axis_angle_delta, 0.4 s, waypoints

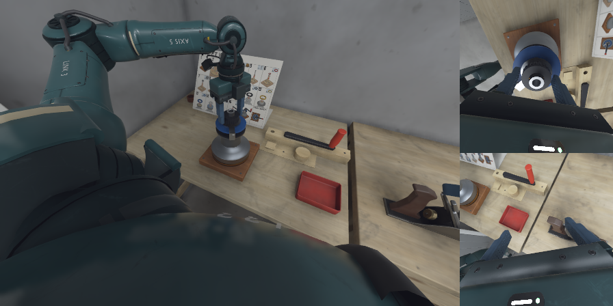R 492 -205 249, 42 50 -75, 76 -65 0, 110. L 408 322 205, 1 0 -100, 98 -20 1, 65. Base. Head 41 49. Camera 88 51 497, 50 43 -75, 65 -76 0

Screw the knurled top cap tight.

right position: 0.0 0.0 0.0
left position: 0.0 0.0 -0.1; rotation: 0.00 0.00 1.00 32.2
base: 0.0 0.0 0.0
